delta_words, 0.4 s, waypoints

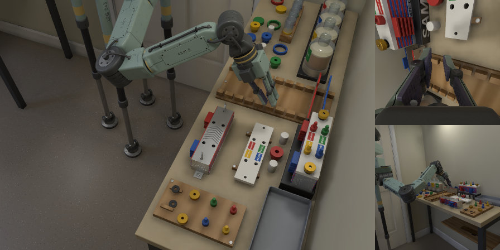R 227 769 708, 50 84 -21, -77 54 33, 20. Base. Camera 889, -1 78 62, 100 1 0

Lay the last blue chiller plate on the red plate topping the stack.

R right 148 down 12 away 1 tipaway 11 tipleft 25 B500500500
